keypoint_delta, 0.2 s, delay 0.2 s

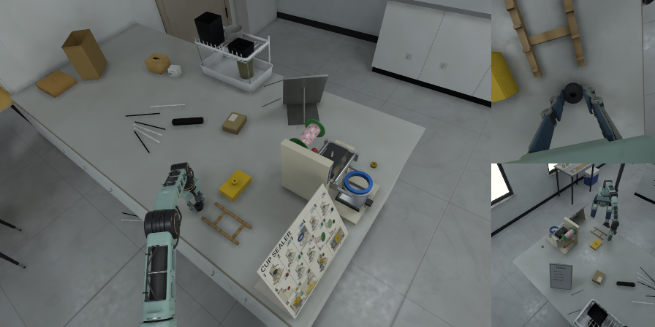R -372 1219 729, 1 100 1, -61 1 -79, 41. Base. Camera 1243, -9 78 62, 99 11 0

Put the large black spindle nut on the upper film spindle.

R499487500491500488509500512
